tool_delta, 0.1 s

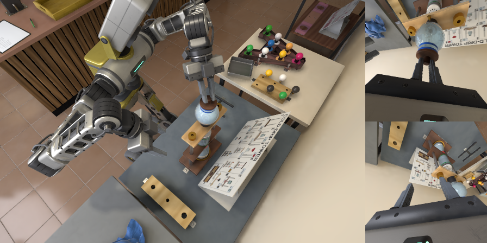R -77 565 246, 50 87 4, -8 0 100, 66. L 72 514 375, 20 81 -55, 94 0 34, 15. Base. Camera 1729, -2 87 49, 100 2 0

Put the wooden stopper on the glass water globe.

R499500500 L501500502500502500512
